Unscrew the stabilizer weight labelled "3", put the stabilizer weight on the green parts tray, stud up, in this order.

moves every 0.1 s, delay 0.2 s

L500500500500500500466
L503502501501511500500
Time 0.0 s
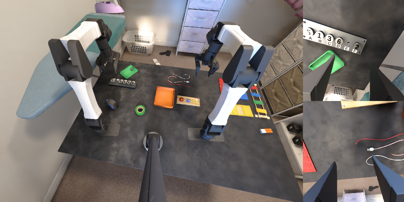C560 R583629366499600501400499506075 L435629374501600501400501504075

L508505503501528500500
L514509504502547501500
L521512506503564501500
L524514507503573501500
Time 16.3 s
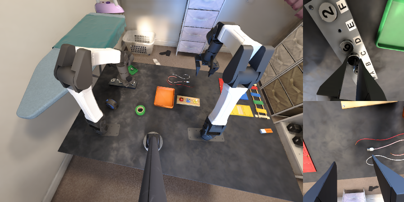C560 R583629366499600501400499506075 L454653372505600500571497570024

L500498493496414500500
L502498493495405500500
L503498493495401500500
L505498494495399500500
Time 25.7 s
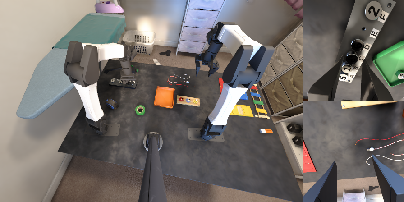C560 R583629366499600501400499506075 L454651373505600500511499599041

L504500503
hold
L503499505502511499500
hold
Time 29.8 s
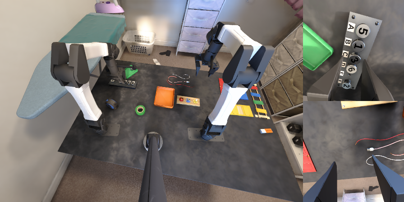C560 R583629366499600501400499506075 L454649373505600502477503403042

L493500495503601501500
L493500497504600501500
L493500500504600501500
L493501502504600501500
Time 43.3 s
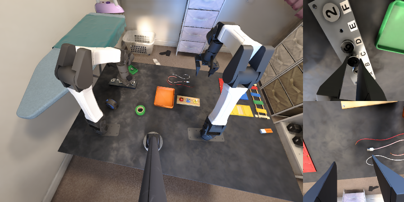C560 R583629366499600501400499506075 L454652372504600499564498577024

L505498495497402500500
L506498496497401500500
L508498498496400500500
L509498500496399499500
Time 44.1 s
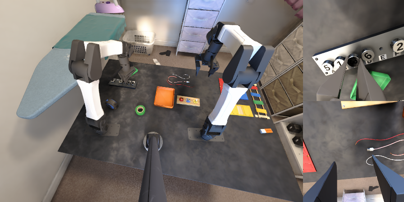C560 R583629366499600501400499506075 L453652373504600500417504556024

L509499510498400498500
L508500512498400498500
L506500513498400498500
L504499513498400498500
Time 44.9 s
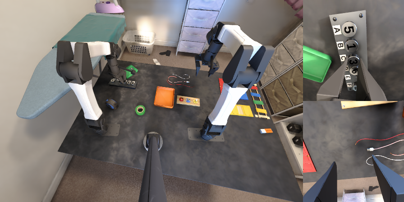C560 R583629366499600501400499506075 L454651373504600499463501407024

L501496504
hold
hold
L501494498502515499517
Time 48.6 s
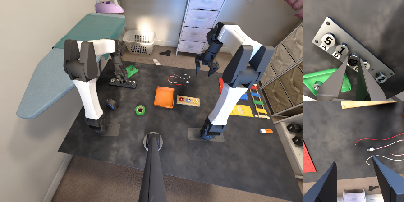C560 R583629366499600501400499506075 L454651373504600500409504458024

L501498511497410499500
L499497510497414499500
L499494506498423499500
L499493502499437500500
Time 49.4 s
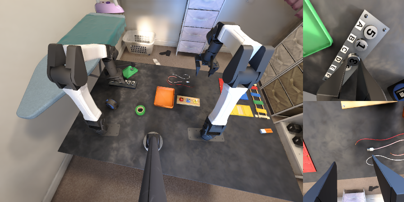C560 R583629366499600501400499506075 L454649372505600500522499403024

R489491501499513511460 L504486498501503498500
R476482504499526523460 L508472495503514496500
R461473512497540534460 L516458498510531493500
R447468517494548541478 L524451500517547491500
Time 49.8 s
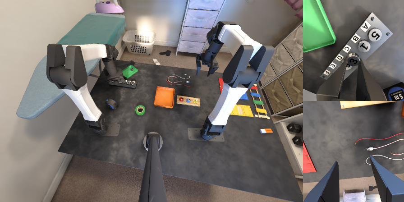C560 R583628367497600501400497509055 L453648373505600501529499404024

R433468519488549543500 L533451502523557490500
R424470519481546542500 L541453504526561490500
R417474520475540539500 L549457507529561492500
R415478521472535535500 L556460511531559492500
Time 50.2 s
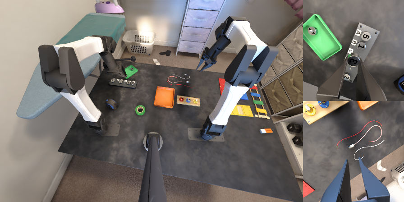C560 R572621372467594507418467546023 L459634375514598513494514401024

R414481520469530531500 L562464514532557493500
R414484520467526528500 L566468516532554494500
R415487522469523524500 L570474517531550495500
R418490523471520521500 L571478516530546496500
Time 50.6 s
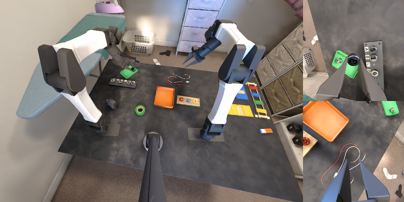C560 R548617377440580499447461576023 L475623377532591526447540425024

R426493522476516518500 L568483514527539497500
R436496520480512514500 L561486512523533497500
R452499515486508510500 L548491510517524497500
R467500510491505507500 L533494507511516498500
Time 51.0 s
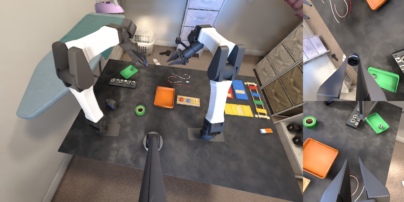C560 R525616381426567490465476591023 L496617381547582531425556466024

R481500506 L519497505
R490499505497502503500
L505498502
hold
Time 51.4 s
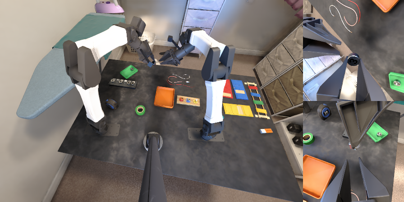C560 R515616383422561487470482594023 L506616382553578532421560484024

R497499502
R493501505500501501500
R488503508
R482506508
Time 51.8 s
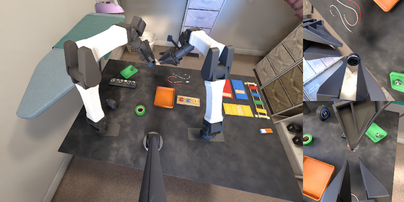C560 R514616384422561487471483594023 L506615382553578532421560485024

R479508505501501502500
R481509502
R485509500500501501500
R489503501
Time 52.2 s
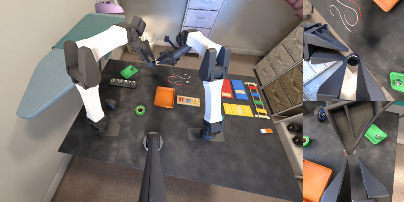C560 R509618385422561487471483594023 L506615382553578532421560485024

R493500501
R496498501
hold
R499497501
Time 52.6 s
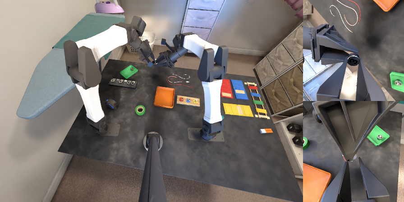C560 R506621384421560487471483594023 L506615382553578532421560485024

hold
R499496500500500501494
R498493499
R496490497
R496490496
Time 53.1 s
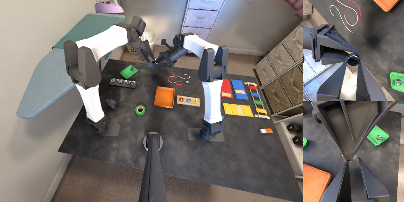C560 R506621384421560487471483594017 L506615382553578532421560485024

R497491495
hold
hold
R499494498499500501483
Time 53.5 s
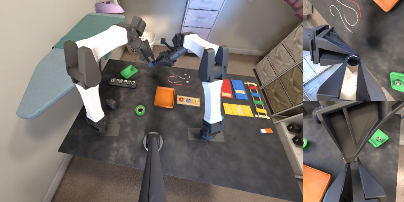C560 R505619384421560487471482594016 L506615382553578532421560485024

hold
hold
R498494499500500501500
hold
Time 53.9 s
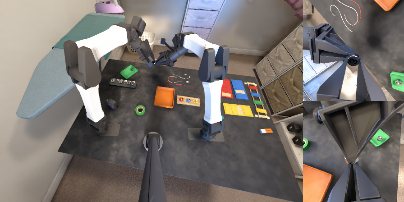C560 R505619383422561487471483594005 L506615383554578532421560486024

hold
L502500500501501499510
L502500500501501499509
hold
hold
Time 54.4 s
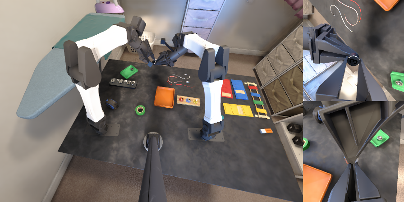C560 R505619383422561487471483594005 L506615383554578532421560486033

L499494498501502499500
L492487492501503500500
R499495498508494504500 L488483489503509501511
R499495495522483508500 L488481487507516502500
R498496493539471512500 L489485488512525503500
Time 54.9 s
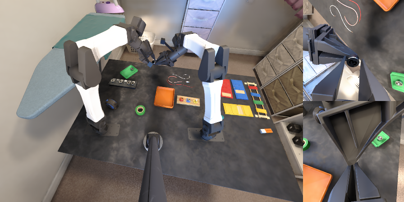C560 R505619383422561487471483594005 L505615383554578532421560486033

R497499493553460516500 L490488489516533504500
R496500494562455518500 L490489490520537504500
R495501495566453519500 L491490492523540504500
R495501496569453519500 L491495494525540504500
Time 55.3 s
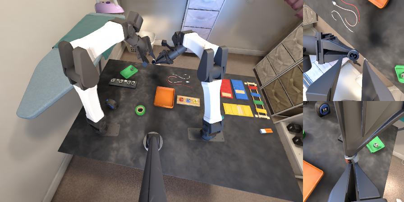C560 R505618383420559488457458580005 L502610381557576531419559504044

R495501498570454519500 L492496496526540503500
R494501501571455519500 L493498498527539502500
R493501503572456520500 L494500500529539501500
R492500505574457520500 L495502502530538500500
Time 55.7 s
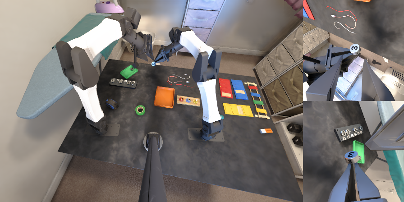C560 R503618383416553489446418518005 L500608380564572526425551542044

R491499506575458520500 L497505505531538499500
R490495508577460521500 L498506508533537498500
R488491508577461522500 L500508510533535497500
R489491507572464521500 L500510509532532497500
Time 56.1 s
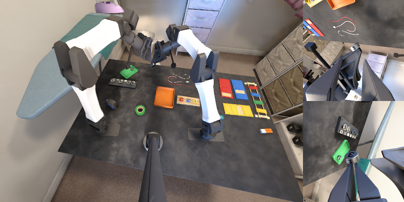C560 R501619383413547487466423447005 L498609379570568520444536574044

R490491506564469519500 L500510509528528497500
R492492503551476516500 L500509507523522497500
R495493500 L500507506516515497500
R496494499521490508500 L501505503
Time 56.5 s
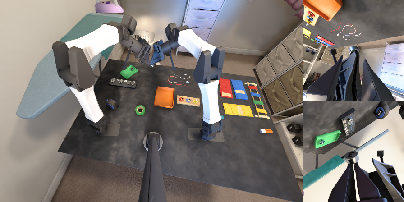C560 R499618383410541485501468405005 L496614380576564515469516594044

hold
hold
hold
hold
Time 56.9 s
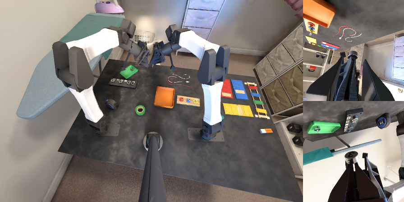C560 R498618382409539484515494401005 L496617381578561513480506598044

L507496502499505497497
L511496502496507496500
L514498504
L513503501496505498500
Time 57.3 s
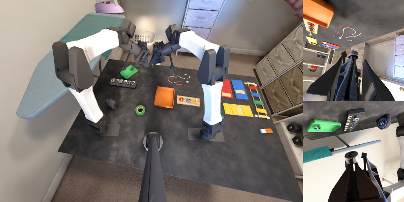C560 R498618383409538484516496401005 L496617382579560513481504598042

L511505498
L508506498
L506504497
L504503498
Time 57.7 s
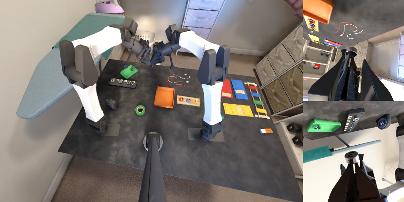C560 R498618383409538484516496401005 L500617384581559508486507599041

hold
hold
hold
hold
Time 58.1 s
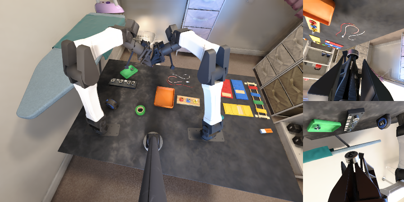C560 R498618383409538484516496401005 L501618383580559506487508599041

L505504500500500499494
L509507499
L509507499
hold
hold
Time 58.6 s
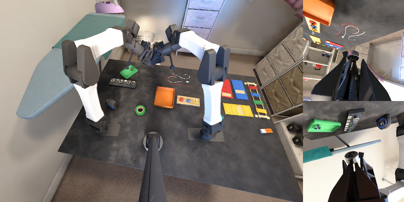C560 R498618383409538484516496401005 L502619382581559506487508599035

hold
hold
L501501502500500500480
hold
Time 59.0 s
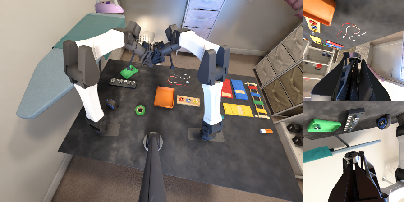C560 R498618383409538484516496401005 L503619382581558506487508599035

hold
L501501500
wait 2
R498495500502498502510
R498495500502498502506
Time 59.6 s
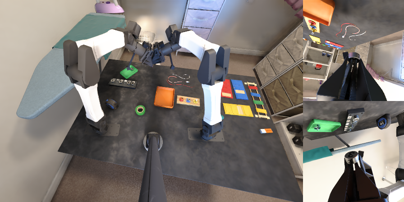C560 R498618383409538484516496401005 L503620383581558506487507599024

hold
hold
R501496497
R509494494499498502500
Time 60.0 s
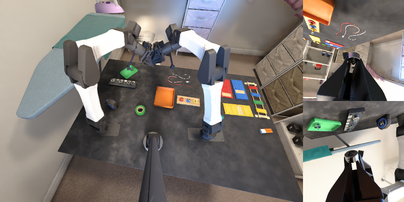C560 R498618383409539484516497401010 L503619383581558506487507599024

R519491494498498501500 L492502501497493504500
R529485496497499500500 L478501503493482510500
R537483501496503496540 L459502507489469515500
R543490504494511491540 L441502512488460518500
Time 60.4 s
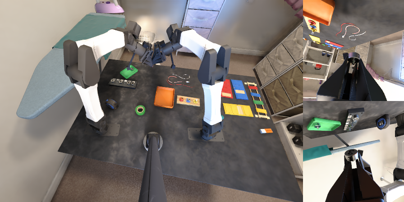C560 R501616383409538484516498401011 L503620383581559507486508599024

R553496503491519484540 L427508518488455519500
R566498503488528478532 L421515523490455517500
R574494504487535476500 L420521526491455515500
R579494504487538477500 L422526529494455514500
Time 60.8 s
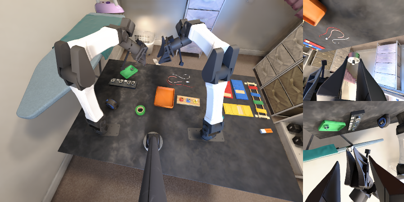C560 R514612385410544492506494400072 L488620387566571526453512588024

R572494503488536480500 L425531531496454512500
R558494503492529486500 L429537533498453511500
R539495503495520491500 L439542530500454510500
R522497501 L454544525501457509500
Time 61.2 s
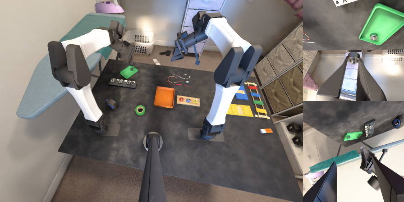C560 R535609386421560515472486405075 L465628394541581541421510560024

L470540517501465508500
L484531510501475506500
L492520506501485503500
L497510505
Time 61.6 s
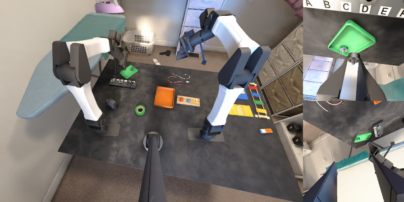C560 R542608387427565522460485410075 L452642398516586548404503527024

hold
hold
L500501504501498500500
hold
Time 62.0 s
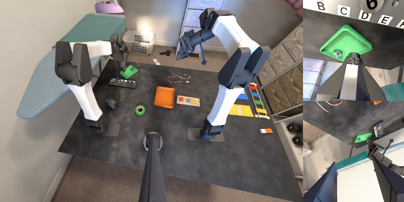C560 R542608387427565522459485410075 L451646398511586550402501519024

hold
L505510504497499500500
L508519506494499499500
L509525507
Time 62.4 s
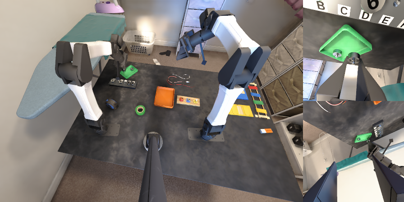C560 R542608387427565522459485410075 L451646398510586550402501519024

L506525505
L504520501
L502515500499499500500
L502509501
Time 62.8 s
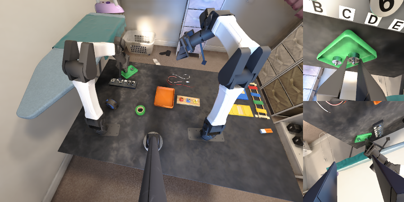C560 R542608387427565522459485410075 L452653400510589545402502518024

hold
hold
L502504502500499499514
hold
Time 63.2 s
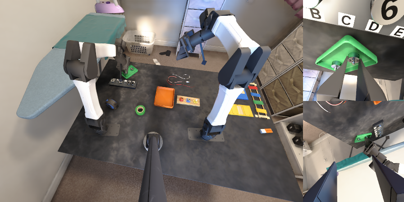C560 R542608387427565522459485410075 L453655400510589544402502518024

hold
hold
L501497499500500499500
L500491495498500500500
L499479490496500500500
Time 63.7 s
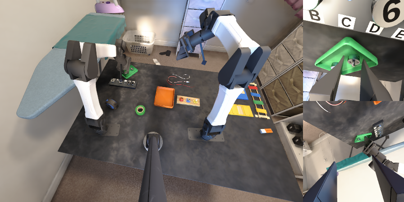C560 R542608387427565522459485410075 L453656400510589544402502518038

L498463485
L497451481497500500537
L496445479499500499500
L497453480500500499500
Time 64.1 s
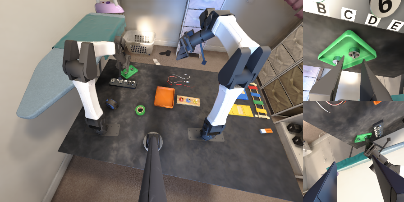C560 R542608387427565522459485410075 L452649399510589544402502518038

L498470483
hold
hold
hold
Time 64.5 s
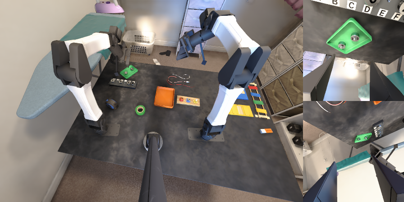C560 R542608387427565522459485410075 L452635396510588546402502518075

hold
hold
hold
hold
